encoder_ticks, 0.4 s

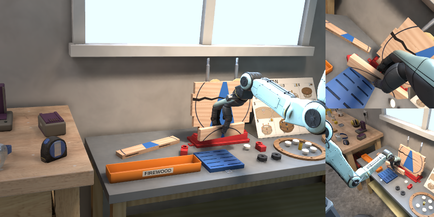R joints 14 5 96 3 -65 -6, 602 -103 120, -2 0 -100, 99 -15 -2, 13, tips 20 38 148, 31 70 149, 7 70 149, -13 51 67. Torso joints 733. Base. Camera -282 992 638, 72 -62 -31, -64 -77 6
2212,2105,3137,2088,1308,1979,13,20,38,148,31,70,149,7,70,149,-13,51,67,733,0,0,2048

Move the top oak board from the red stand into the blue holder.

2201,2081,3046,2097,1436,1968,0,22,64,138,29,58,145,7,57,143,-13,51,67,733,0,0,2048
